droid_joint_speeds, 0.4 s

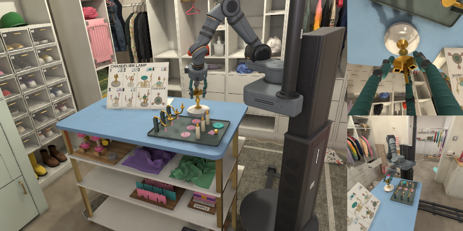R joints 16 -77 28 121 -52 50 88, 462 159 115, 34 -26 -90, 18 96 -21, 63. Torso joints 797. Base. Camera -483 1107 599, 71 -57 -41, -65 -75 -9

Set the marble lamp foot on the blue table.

[0.02, -0.02, 0.02, 0.01, -0.01, -0.04, 0.06, 0.37, -0.001, 0.000, 0.000, 0.000]
